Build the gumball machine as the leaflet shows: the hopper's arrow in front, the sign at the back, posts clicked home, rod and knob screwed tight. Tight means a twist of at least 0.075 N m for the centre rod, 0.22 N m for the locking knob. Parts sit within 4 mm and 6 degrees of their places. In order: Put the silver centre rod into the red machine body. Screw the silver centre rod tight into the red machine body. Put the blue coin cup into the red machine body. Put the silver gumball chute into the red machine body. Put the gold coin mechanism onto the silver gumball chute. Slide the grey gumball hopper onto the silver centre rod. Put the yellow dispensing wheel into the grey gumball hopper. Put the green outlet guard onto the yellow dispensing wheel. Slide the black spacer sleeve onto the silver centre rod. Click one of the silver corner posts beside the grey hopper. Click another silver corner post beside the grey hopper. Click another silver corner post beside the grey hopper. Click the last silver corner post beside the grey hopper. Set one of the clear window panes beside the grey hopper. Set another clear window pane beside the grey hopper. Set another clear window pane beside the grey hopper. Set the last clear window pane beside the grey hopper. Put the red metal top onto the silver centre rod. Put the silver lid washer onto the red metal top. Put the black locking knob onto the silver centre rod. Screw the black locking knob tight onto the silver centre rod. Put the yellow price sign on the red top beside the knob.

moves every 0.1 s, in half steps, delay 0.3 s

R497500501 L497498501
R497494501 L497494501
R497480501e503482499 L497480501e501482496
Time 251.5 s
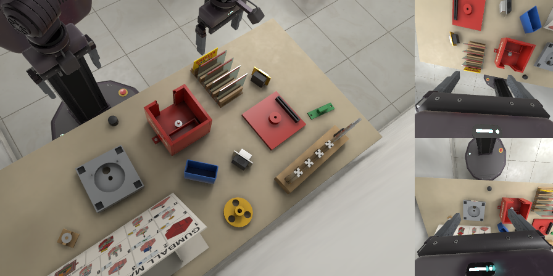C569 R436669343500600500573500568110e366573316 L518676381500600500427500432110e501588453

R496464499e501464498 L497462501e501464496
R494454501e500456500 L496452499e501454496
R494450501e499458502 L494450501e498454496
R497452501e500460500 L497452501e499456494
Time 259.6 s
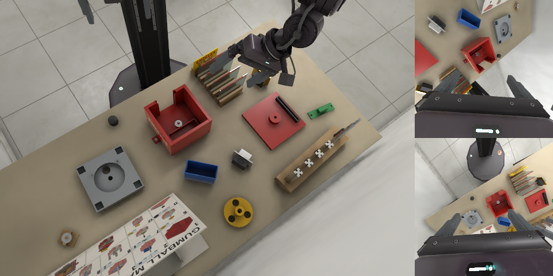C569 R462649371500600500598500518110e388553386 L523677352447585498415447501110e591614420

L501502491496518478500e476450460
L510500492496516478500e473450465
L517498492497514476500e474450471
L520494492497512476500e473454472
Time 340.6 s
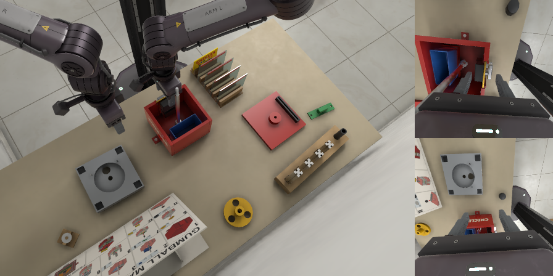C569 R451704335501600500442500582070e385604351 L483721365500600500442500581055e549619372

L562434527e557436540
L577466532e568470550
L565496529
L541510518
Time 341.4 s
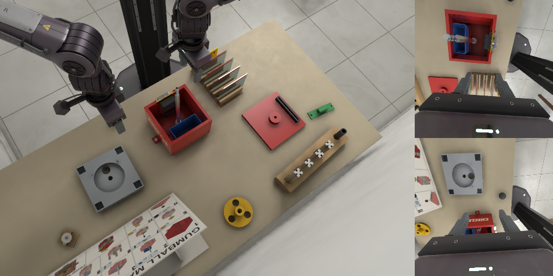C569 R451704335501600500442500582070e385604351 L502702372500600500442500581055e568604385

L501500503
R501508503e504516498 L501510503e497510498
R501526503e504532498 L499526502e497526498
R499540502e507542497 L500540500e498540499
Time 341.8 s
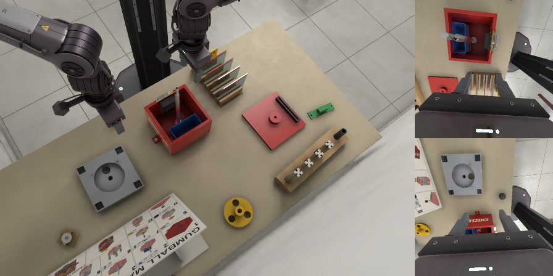C569 R451704335501600500442500582070e385604351 L501703372500600500442500581055e567604385

R500544500e507544497 L500544500e498544499
R499540502e506542499 L499540502e498542499
R498530503e503538499 L499530504e499536502
R499512502e503522499 L501512503e501518503
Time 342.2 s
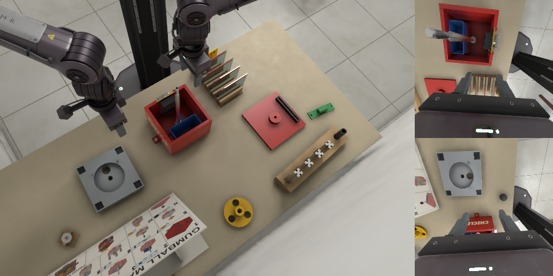C569 R451712334501600500442500582070e385612351 L501711372500600500442500581055e567611385

R501500503
hold
hold
hold
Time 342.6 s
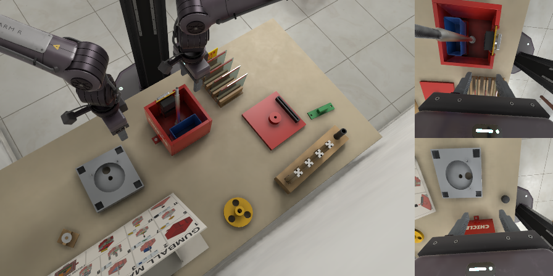C569 R451716335501600500442500582070e385616351 L502715372500600500442500581055e567616385

R490506493501500498478 L509504487500500500489
R479512484503500495500 L521508468
R467520473508502488500 L535512444
R458526465513504480500 L547516423
R455530463514504476500 L552518415
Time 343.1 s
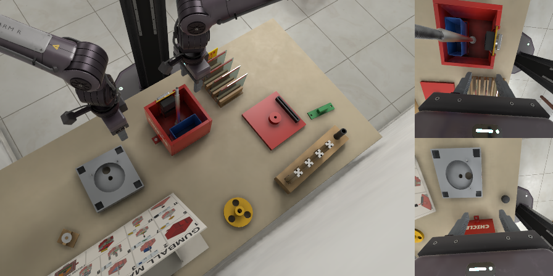C569 R449717333502600501442500582070e382618351 L503715370500600500442500581055e568616386

R455528463515502474500 L553516410e493500496
R457526467518504473500 L554516411
R458528465517504475500 L554516411497498501500
R458534465516504477500 L550518413488494507500
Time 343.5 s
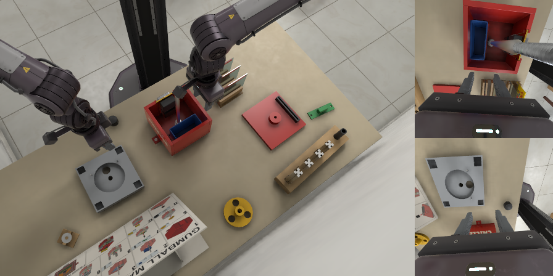C569 R441723325517598511444501583048e371624356 L514719353500600500442499581044e570618387

R463540468513502480500 L547516416479490513500
R482536483505502489500 L540514426476486518500
R502528501 L535510432474486521500e530520527
R506514506500500500500 L531508439474486524500e527520525
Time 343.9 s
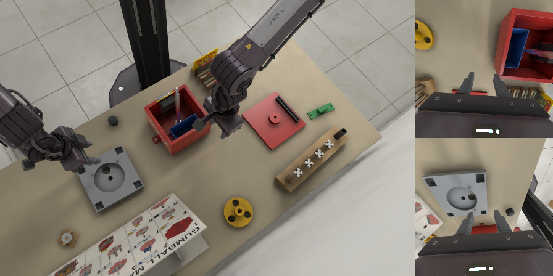C569 R431731317535591523447500585048e370630357 L525723332496600495440502580044e571621388

L527508441474486524500
L527508441474486524500
R501502503 L526508443476486525500
L528508440475486527500
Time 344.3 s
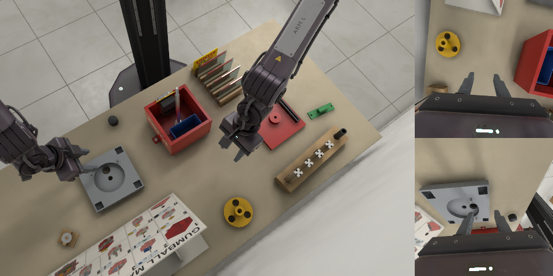C569 R430735316538589524447500585048e371632356 L533726317482595476431505572044e577626394

L529510438477486528500
L533514433479488524500
L532520430481490521500
R499498502 L516526448488494514500
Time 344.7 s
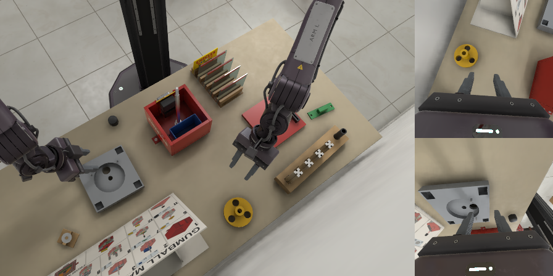C569 R430736316538589524447500585048e371632356 L540728303469585457423504563044e580634398

L500526471
L493514488
hold
hold
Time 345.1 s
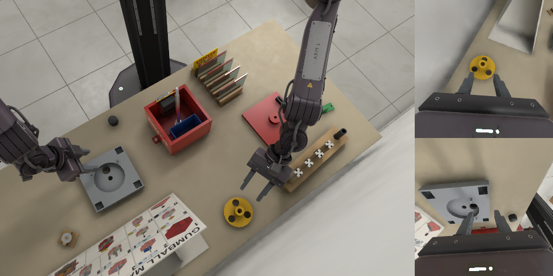C569 R431736316538589524447500585048e371632356 L546734290461575446419500559044e575643394

hold
hold
hold
L496500502
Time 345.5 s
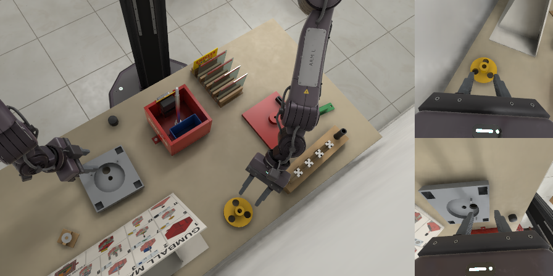C569 R430736316538589524447500585048e371632356 L545735289461575446419500558044e575643393

hold
hold
hold
R506510506
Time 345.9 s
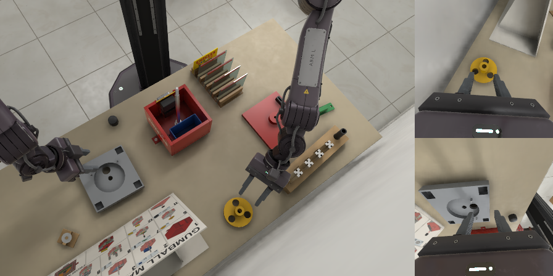C569 R430736316538589524447500585048e371632356 L545735289461575446419500558044e574643393

R511522509
R516534513500502500500
R517538514
R516532513
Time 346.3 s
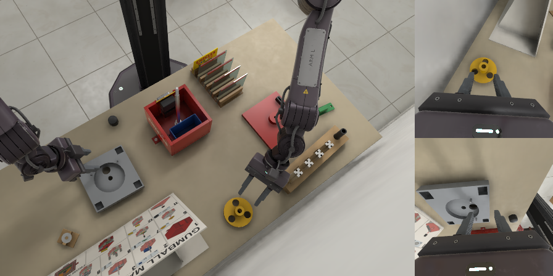C569 R432738316538589524447500585048e372633356 L545735289461575446419500558044e574643393

R511520509498500499500
R504510505
hold
hold
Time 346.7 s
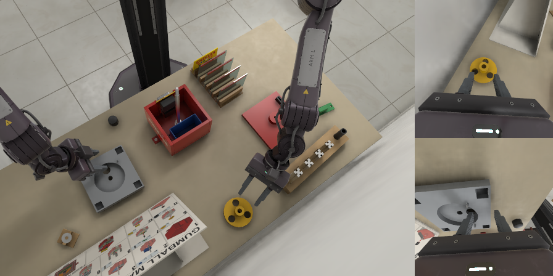C569 R435746319539589524448500585048e374638355 L545735289461575446419500558044e574643393

R499498504500500500460
R501498503500500500460
R499498502500500500460
R499498502500500500460
hold
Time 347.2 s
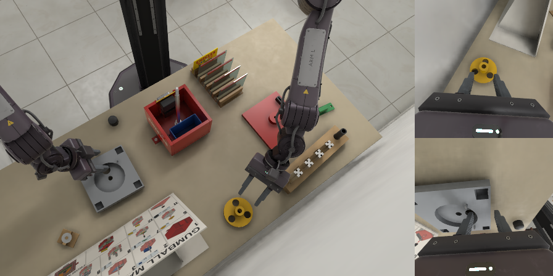C569 R435746319539589523448500585041e374638355 L545735289461575446419500558044e574643393

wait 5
R499482502
R499462502
R502434501
R501410506
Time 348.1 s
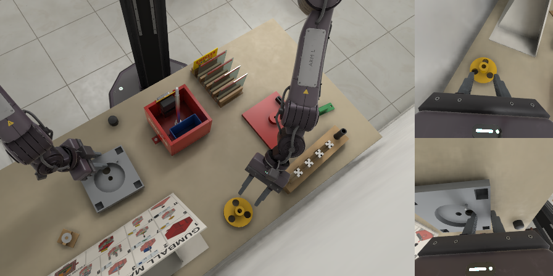C569 R435746319539589524448500585030e374638355 L545735289461575446419500558044e574643393

R503396507498498499500
R508392510
R518394517501498498500
R528398526
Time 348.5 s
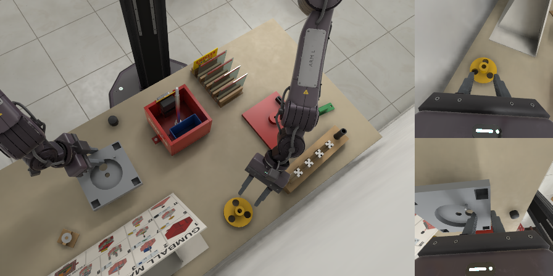C569 R435730319538589523448500585030e368629358 L545735289461575446419500558044e574643393

R539404535500496500500
R548412544
R557422552
R562434558501498498500e512480496
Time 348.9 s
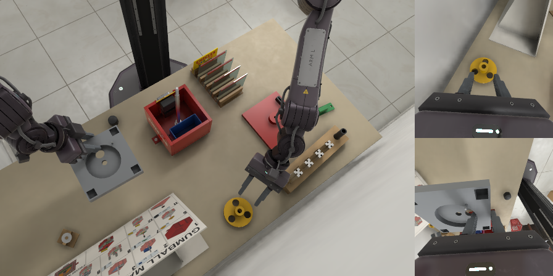C569 R440708323538589524446500584030e364621360 L545735289461575446419500558044e574643393

R566442563501496498500e520480492
R569446565e522484488
R572446565498498499500e527484484
R569448565e535482483
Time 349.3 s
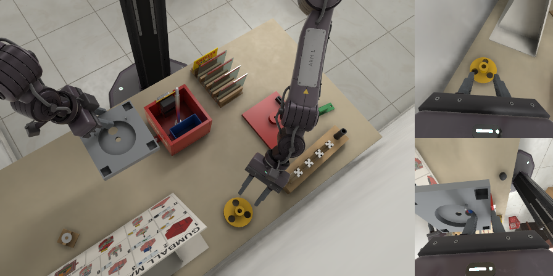C569 R453692335537589525445500583030e366616360 L545735289461575446419500558044e575644393

R569450565499498497500e538482482
R571456567e547482481
R571470567500498500500
R566486563
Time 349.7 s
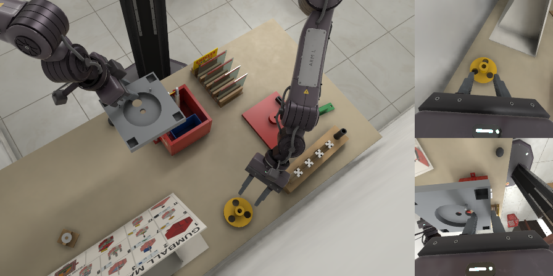C569 R468680349537589525444500583030e373612357 L545735289461575446419500558044e575644393

R543510540499498497500
R515528517
R498522503
hold
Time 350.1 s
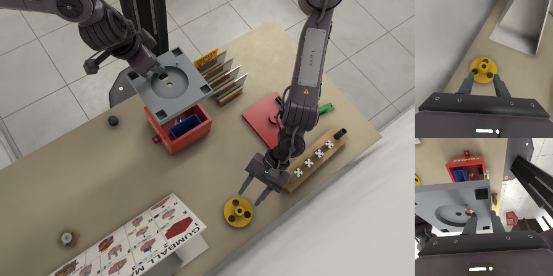C569 R484676363536590526442500582030e384611352 L545735289461575446419500558044e575644393

R497498501
hold
hold
R499510502
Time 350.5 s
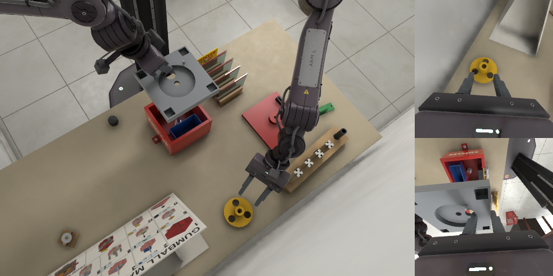C569 R484680363537589526442500582030e384613352 L545735289461575446419500558044e575644393

R496522502
R496530502
R496534502
R499534502
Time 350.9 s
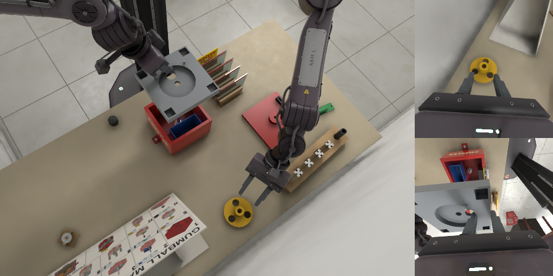C569 R485682364537589526442500582030e384614352 L545735289461575446419500558044e575644393

R499528502
R498516503
hold
hold
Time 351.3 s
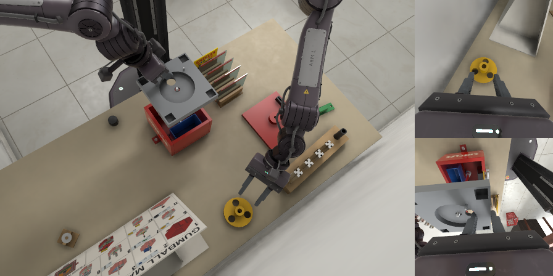C569 R485689364537589526442500582030e385618351 L545735289461575446419500558044e575644393

hold
hold
hold
R497496501
hold
